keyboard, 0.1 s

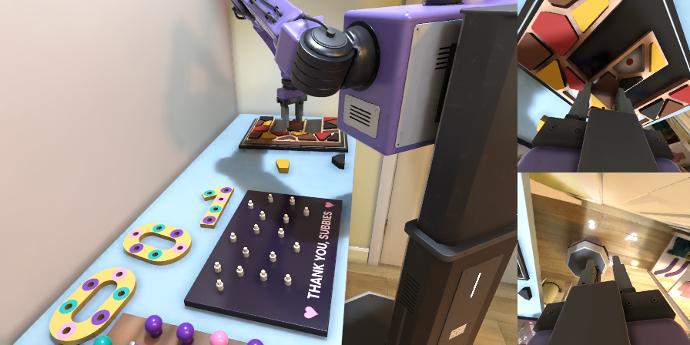R 558 330 1091, 0 100 0, 99 0 16, 33. L 96 409 1094, 0 100 0, 89 0 46, 45. Base. Camera 473, -3 49 87, 100 6 0

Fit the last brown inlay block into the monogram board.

L> f2 x10
